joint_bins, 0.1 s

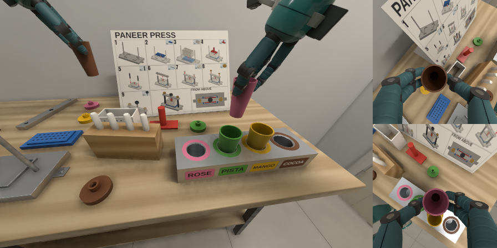R joints 72 33 -47 100 71 -90 97, 470 7 169, 15 32 -94, 90 -43 0, 34, tips 0 -25 145, 12 27 147, -12 25 146. L joints 32 102 -24 105 -73 60 -102, 452 433 226, 40 -21 -89, -50 -87 -1, 33, tips 0 25 145, 12 -25 146, -12 -25 146. Torso joints 484. Base. Head 21 36. Camera 190 31 255, 76 29 -59, 35 -94 0

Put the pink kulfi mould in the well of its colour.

130 126 127 131 132 126 120 38 128 128 128 128 128 128 128 128 128 139 122 129 139 117 137 151 37 128 128 128 128 128 128 128 128 128 128 128 128 128 128 128
